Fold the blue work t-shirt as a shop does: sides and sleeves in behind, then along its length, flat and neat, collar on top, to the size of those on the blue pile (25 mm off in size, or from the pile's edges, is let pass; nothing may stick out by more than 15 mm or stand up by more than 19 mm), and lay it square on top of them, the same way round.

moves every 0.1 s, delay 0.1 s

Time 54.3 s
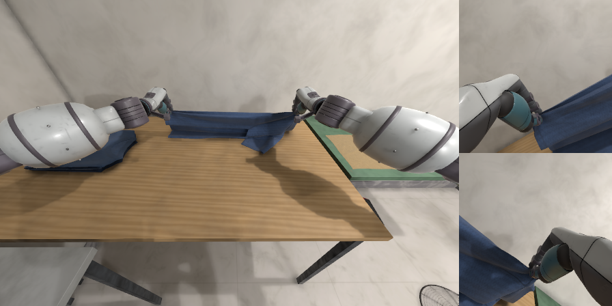C540 R579573419509575565492435576000t520547654i530562655m506561655e650560275 L427574419500576565500565424000t523454653i530436655m506440653e349552277 E500540

R501513488502500500500 L500514487502500501500
R500513488 L500512488
R500512489501499500500 L500512489501500500500
R500509491 L500510492
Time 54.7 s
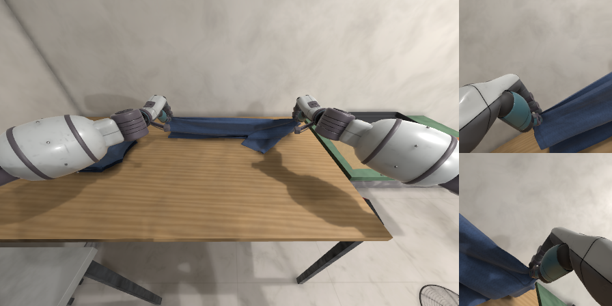C540 R578579414509573567492433574000t520547654i530562655m506561655e652563270 L427580414500574567500567426000t523454653i530436655m506440653e347555274 E500540

R500507493501500500500 L500508494501500500500
R500505496 L499504496
L499503497
hold
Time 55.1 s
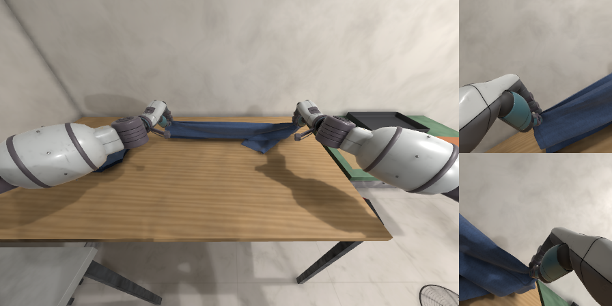C540 R579582411509572568492432573000t520547654i530562655m506561655e653565268 L427583411500573568500568427000t523454653i530436655m506440653e346557271 E500540

hold
hold
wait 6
R500502498 L500502499
R500504496501500500500 L500504497501500500500
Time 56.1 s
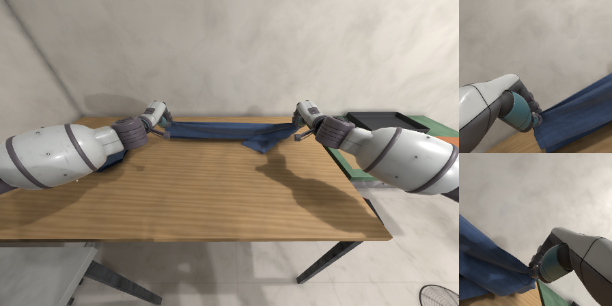C540 R578582411509573568492432573000t520547654i530562655m506561655e653565268 L427583410500573568500568427000t523454653i530436655m506440653e346557271 E500540

R500507494 L500507494
R500509492501500500500 L500509492501500500500
R500511489502500500500 L500512489502500500500
R501514487 L500513488e496504492
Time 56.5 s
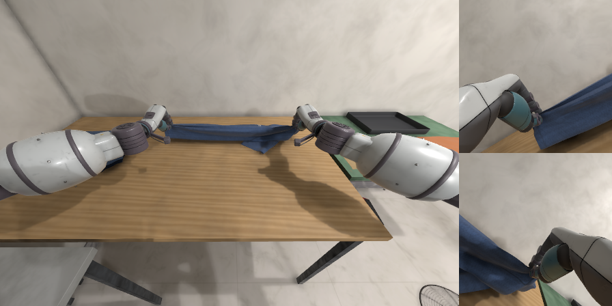C540 R578585408509571569492431572000t520547654i530562655m506561655e654566266 L427587408500572569500569428000t523454653i530436655m506440653e346559269 E500540

R501514487501499500500 L500514487501500500500e496503492
R500513487501499500500 L500513487501500500500e496504491
R500512486501500500500 L499513486501500500500e496504491
R500512486 L499512486
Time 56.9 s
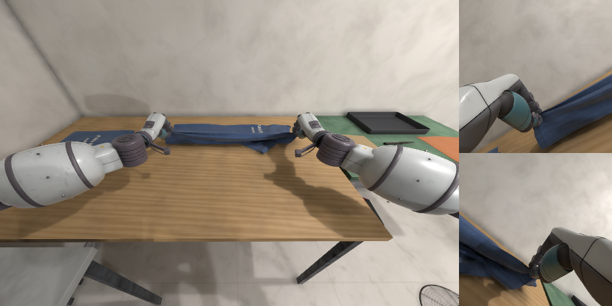C540 R578591402508570571491430571000t520547654i530562655m506561655e655568261 L427592402500571571500571429000t523454653i530436655m506440653e344561266 E500540

R500512486e505500490 L500511485
R501511486501500499500e505499490 L500511485501500500500
R500510484e505500489 L500512485
R499512484e504501490 L500511485
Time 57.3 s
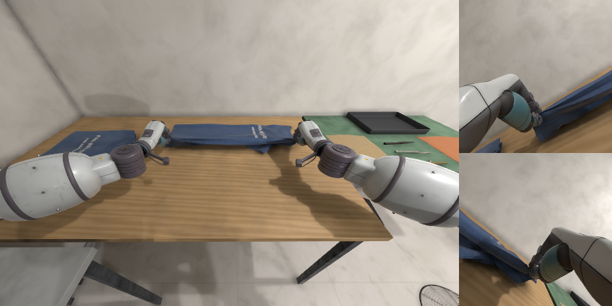C540 R579596396509569572491429570000t520547654i530562655m506561655e657569257 L427597395500570572500572430000t523454653i530436655m506440653e342562261 E500540

R500510485 L500510485
R500510484501500500500 L500510484
R501510484 L499510484501500500500
R500510484 L500509484
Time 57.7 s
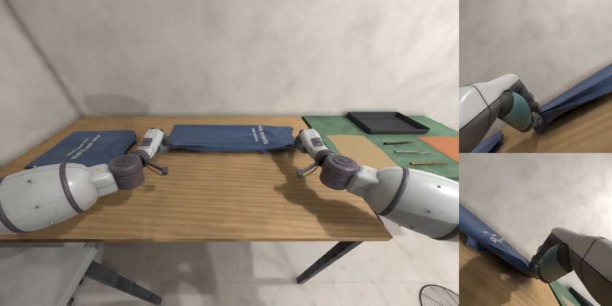C540 R578600389509568572491428569000t520547654i530562655m506561655e659570252 L427602389500569572500572431000t523454653i530436655m506440653e340564257 E500540

R500507486501500500500 L500508486501500500500
R500506488 L500506488
R500504491 L500505491
R500503494 L500504494
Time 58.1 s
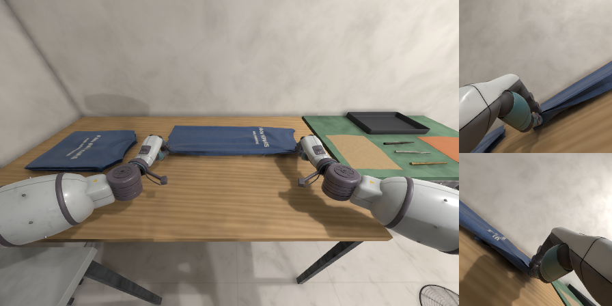C540 R578604383509568573491427568000t520547654i530562655m506561655e661570248 L427605383500568573500573432000t523454653i530436655m506440653e339565253 E500540

R501502497
hold
R500500500
hold
hold
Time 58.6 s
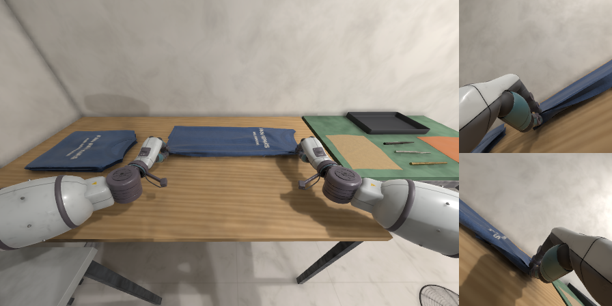C540 R579604382509568573491427568000t520547654i530562655m506561655e661570247 L427605382500568573500573432000t523454653i530436655m506440653e339565253 E500540

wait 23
R500498502 L500498501
R500495504 L500495503
R500492506 L500492505
R500491507499500500500 L500491507499500500500
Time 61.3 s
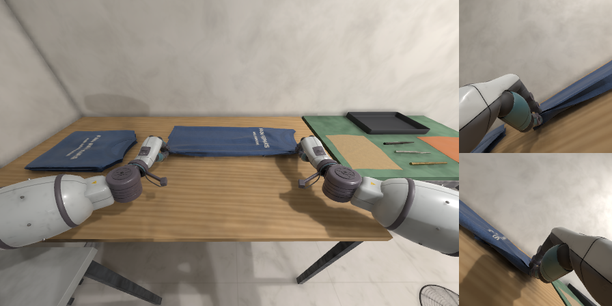C540 R578603383509568573491427568000t520547654i530562655m506561655e661570247 L427605382500568573500573432000t523454653i530436655m506440653e339565253 E500540

R500489508 L499489509
R500487510499500500500e499493508 L499486511499500500500e501492507
R500484513498500500500 L500484512499500500500
R500482514 L500482514498500500500
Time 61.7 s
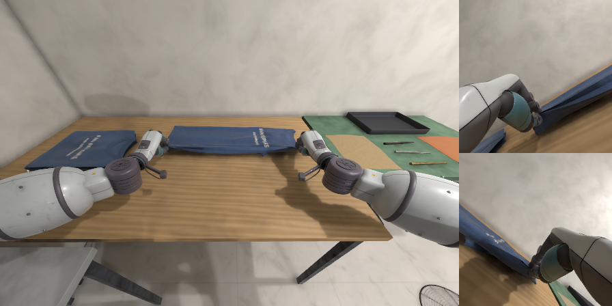C540 R579599386509569572491428569000t520547654i530562655m506561655e660568250 L427600386500569572500572431000t523454653i530436655m506440653e339563255 E500540

R500482515498500500500 L500482515498500500500
R500482516 L500481516498500500500
R500481516499500500500 L500481516
R500481516498500500500 L500481516499500500500
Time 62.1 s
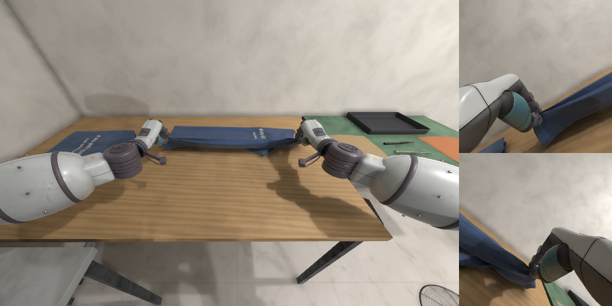C540 R579591393509571570492430571000t520547654i530562655m506561655e659566255 L427592393500571570500570429000t523454653i530436655m506440653e341561259 E500540

R500480516498500500500 L500481516498500500500e503490511
R500481516 L500480516498500500500e504488513
R501481516499500500500e495492514 L500481516
R501482517498501500500e496490514 L500481516498500500500
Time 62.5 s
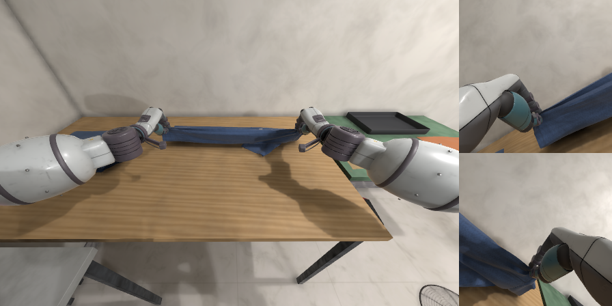C540 R578583400509572568492432573000t520547654i530562655m506561655e657564260 L427584400500573568500568427000t523454653i530436655m506440653e342557264 E500540

R500480517498501500500t503520494i499489496 L500481516
R500482516498500500500t503518494i499490496 L500481516498500501500
R500482516 L500481517
R500482517499500500500 L500481517499500500500
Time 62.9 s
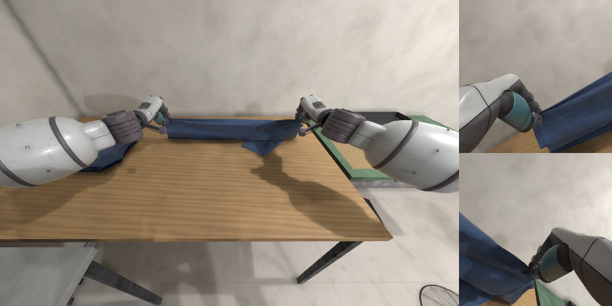C540 R579575407509575566492434575000t520547654i530562655m506562655e655560266 L427576407500575566500566425000t523454653i530436655m506440653e345553270 E500540

R500482517498500500500 L500482517498500500500
R500482518 L500483517
R500483518499501499500 L499483517499500500500
R500483517498501500500 L500483518498500500500e507490512
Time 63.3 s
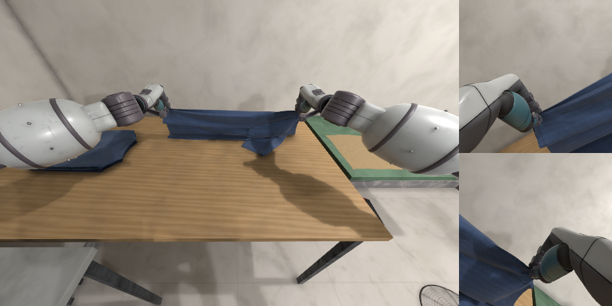C540 R579567414509576564492436577000t520546654i530561654m506561655e652558273 L427568414500577564500564423000t523454653i530436655m506440653e348550275 E500540

R499483518498500500500 L500483518e508489513
R501484518t503520493i499490496 L500484518499500500500e508489513
R500485518499500500500t503519494i499491497 L500485518499500500500
R500484519498500500500e490489516 L500484519498500500500
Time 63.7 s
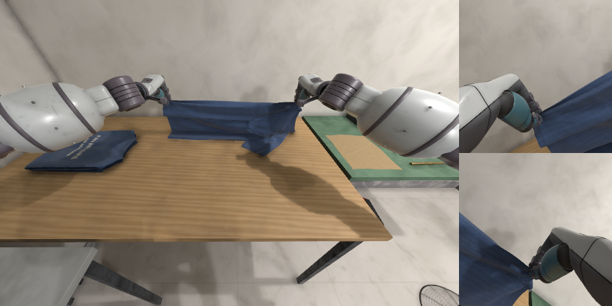C540 R578560422510578562492438578000t520546654i530561654m506561655e648555280 L427561422500578562500562422000t523454653i530436655m506440653e351546281 E500540

R500483520t503520493i499490496e490489515 L500484519
R500484519499501500500t503523492i499488495m501493496e489490515 L500484519498500500500
R500485520498501500500t503522493 L500484520
R500484521t503520493i499490496m501494497 L500485521499500500500
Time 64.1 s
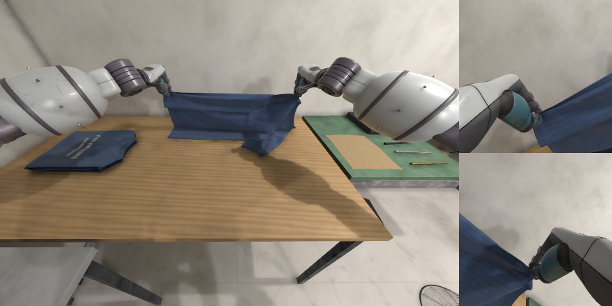C540 R579553430510579560493441580000t520546654i530561654m506561655e643551286 L427554431500580560500560420000t523454653i530436655m506440653e356542287 E500540

R500487521499500500500t503519494i499491497 L499487521498500500500
R500488521499500500500m500495497 L500487521
R500489521 L500489521
R501491521t503522493i499489496m500493497 L500492522500500500500
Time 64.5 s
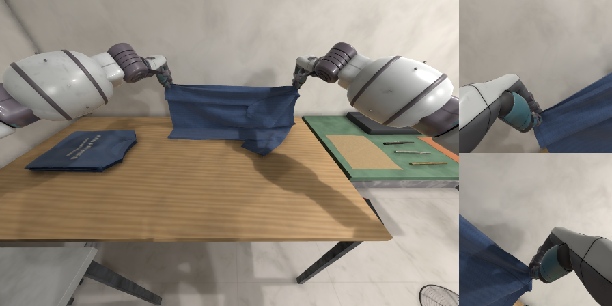C540 R578548440510581558493443582000t520547654i530561654m506561655e637548293 L427549440500582557500557418000t523454653i530436655m506440653e361538294 E500540

R500494522t503520494m501494497 L500494522e514494513
R500495522 L500495521e513492512
R500496520e488493511 L500496519
R500497517t504523492i500487495m501493496 L499497517
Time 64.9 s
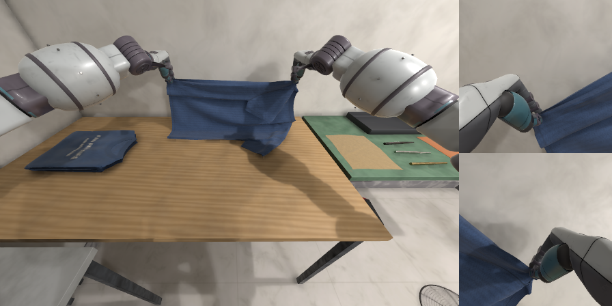C540 R578544449510581558493443582000t520547654i529562655m505562655e630545300 L427546449500582557500557418000t523454653i530436655m506440653e368535299 E500540

R501497514t503520494i500489496m501494497 L500497515
R500498512t503518494 L500498513
R500499510i499490496 L500499510
R501499507 L499499507
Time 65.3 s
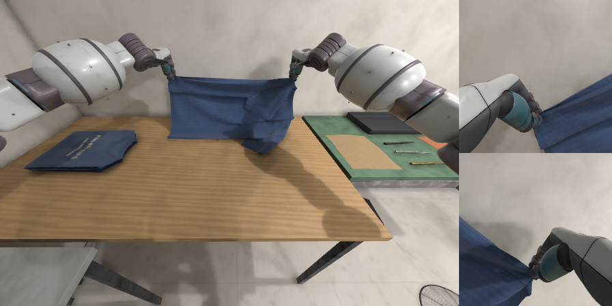C540 R578544456510581558493443582000t520547654i530562655m506562655e626543304 L427545456500582557500557418000t523454653i530436655m506440653e373534304 E500540

R500499503 L500499503
R500499501
hold
L500500500
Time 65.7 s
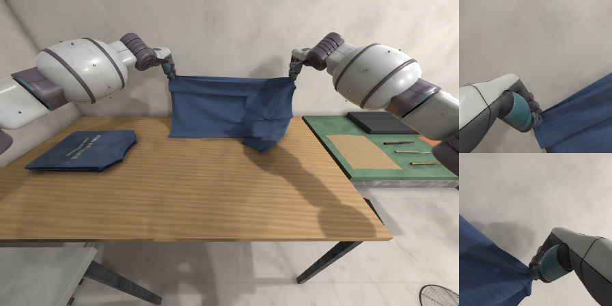C540 R579543458510581558493443582000t520547654i530561654m506562655e624543305 L427545458500582557500557418000t523454653i530436655m506440653e374534305 E500540

hold
hold
hold
hold
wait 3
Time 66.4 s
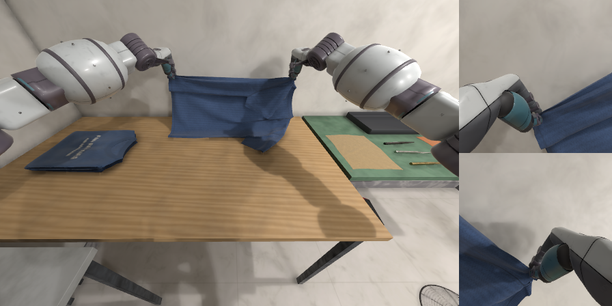C540 R579543458510581558493443582000t520547654i530561654m506562655e624543305 L427545458500582557500557418000t523454653i530436655m506440653e374534305 E500540

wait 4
R500500497 L500500498
R500500493500501500500 L500500497
R500500490 L500500495500501500500
R500499488500501499500 L500499493
R500500484500502500500 L499500491501502500500
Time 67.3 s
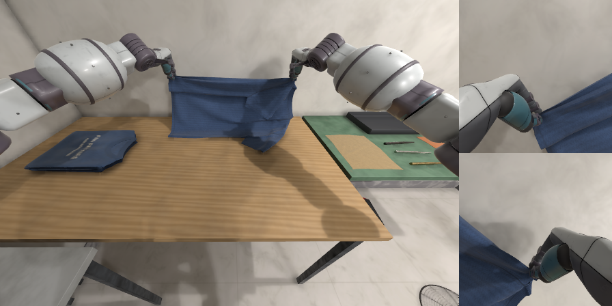C540 R579544456510581558494442582000t520547654i530561654m506562655e626544303 L427545457500582557500557418000t523454653i530436655m506440653e373535304 E500540

R500500481500502500500 L499501490
R500501480t503520493i499489496e513501489 L499501489500502500500
R500501479500501500500e513500489 L501501489500502500500
R500502478500502500500t503523492i499488495m500493496e513502488 L499501488501502500500
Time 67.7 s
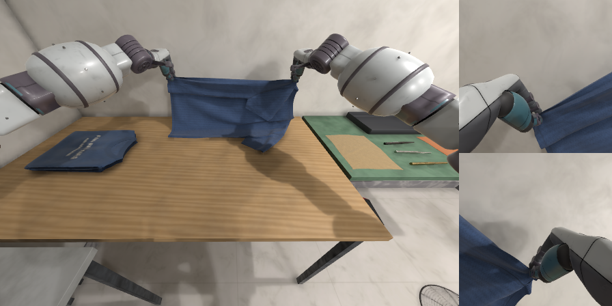C540 R578544448512581558495442581000t520547654i530561654m506562655e631545299 L427545453502581558497558419000t523454653i530436655m506440653e370536301 E500540

R499503479500502500500t503526491i499485494m501492496e512504488 L500502488501502500500
R499503480501502500500t504528489i499483493m501491495e511503489 L499502488500502500500
R500504479t504527490i499483493 L499504489500502500500
R500506479500501500500t503524491i499486494m500492496 L500506488501502500500
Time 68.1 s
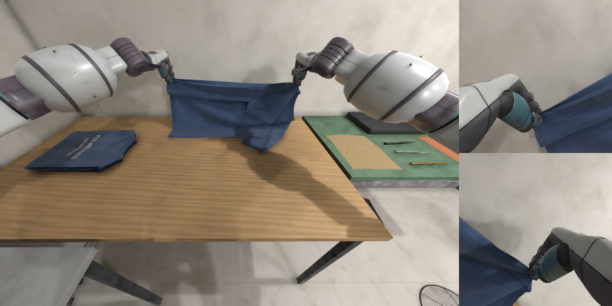C540 R578545439513580559498441581000t520547654i529562655m506562655e636547294 L427546448503581559495559419000t523454653i530436655m506440653e365537297 E500540

R500508480500502500500t503521492i500488495m500493496 L501508488501502500500
R500509482t503518494i501490496m501494497 L500509489
R499510483500501500500m501494497 L500510489500501500500e492503492
R500511485 L500511488500501500500e492503492
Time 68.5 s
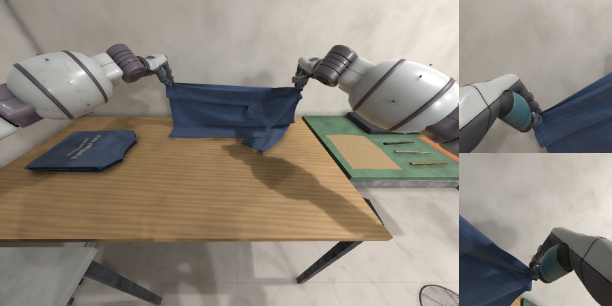C540 R578548430515579559500440580000t520547654i530563655m505562655e641549289 L427549443505580560493560420000t523454653i530436655m506440653e361539293 E500540

R500511486 L500512488e492506491
R500512486 L500512488e493506492
R500513487 L500513488e493506492
R500513487 L499513488e492507490
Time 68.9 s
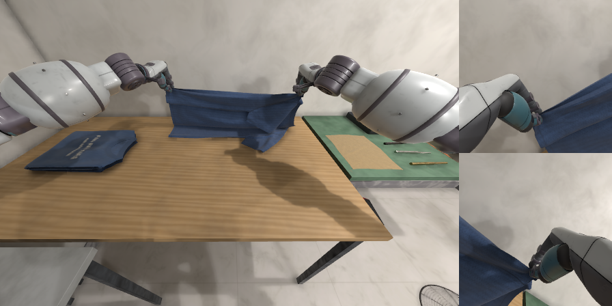C540 R578553423515579559500440580000t521548654i531563655m505562655e644552285 L427554437505580560493560420000t523454653i530436655m506440653e358542290 E500540

R500513488500500500500 L500513488501501500500e492507490
R500513488501500500500 L500513488
R500514488501500499500 L499514487501500500500
R500513487501500499500 L500514487
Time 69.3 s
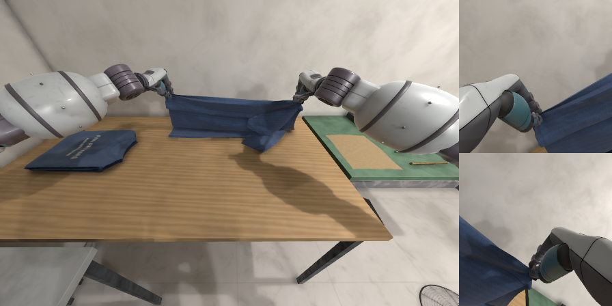C540 R578558418515579560500439580000t521548654i531563655m505562655e647554280 L427559432505579561492561421000t523454653i530436655m506440653e355545286 E500540

R501513487502500500500e507503489 L500513488501500500500
R501513488 L500513488502500500500
R500514488501500500500 L500513488502500499500
R500514488501500500500 L500514488
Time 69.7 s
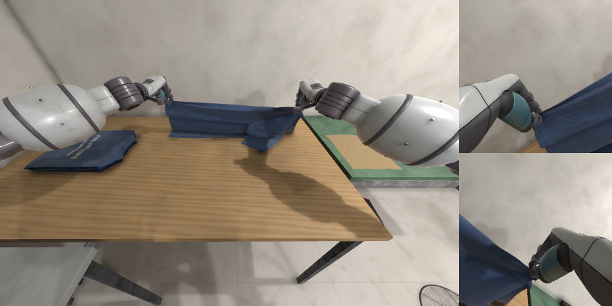C540 R578564413515577562500437578000t521548654i531563655m505562655e650556276 L427565427505578563493563423000t523454653i530436655m506440653e352549281 E500540

R500514488502500500500 L500513488501500500500
R500513487 L500513488502500500500
R500513487501500500500 L500514487
R501512488501499499500 L499514487501500500500e494505490
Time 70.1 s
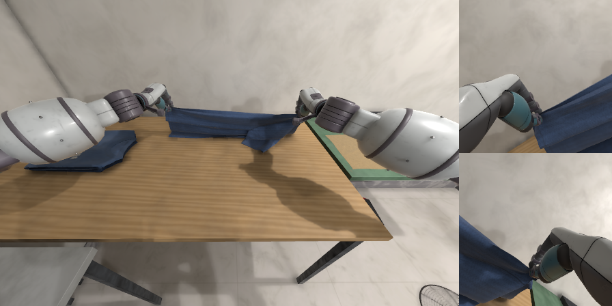C540 R578570407515576564500436577000t521548654i531563655m505562655e652559271 L427571421506576564493565424000t523454653i530436655m506440653e349553277 E500540

R500513488501499499500 L499513488502500500500e494504490
R500513487502500500500 L500513488
R500514487 L501514488501500500500
R500513488501500500500e505501491 L500513488502500500500
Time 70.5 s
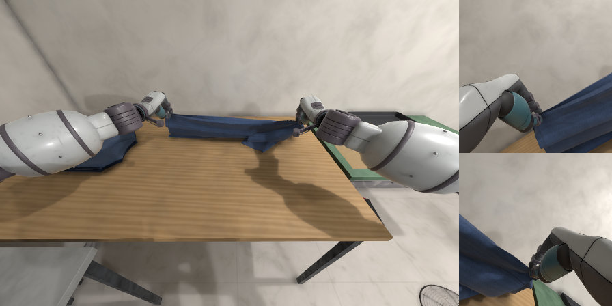C540 R578576402515574566499434575000t521548654i531563655m505562655e655561267 L427577416506575566493566426000t523454653i530436655m506440653e347556273 E500540

R500513488501500500500e505500491 L499513488
R500513488502500500500 L499513488501500500500
R501514488 L500514488502500500500
R501514488501500500500 L501514488
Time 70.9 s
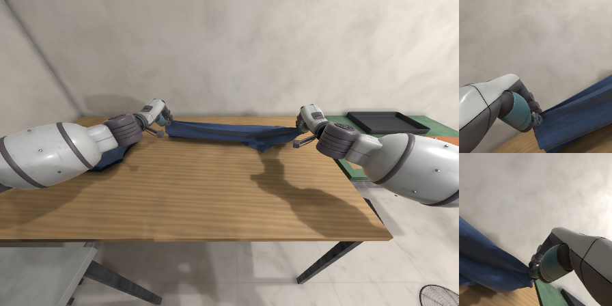C540 R578581397515572567499432573000t521548654i531563655m505562655e656562263 L427582411506573568493568427000t523454653i530436655m506440653e345559268 E500540

R500514488502499499500 L500514488502500500500
R500514488 L499513488
R500513487501500500500 L500514488501500500500
R500512487501500500500 L500513488501500500500
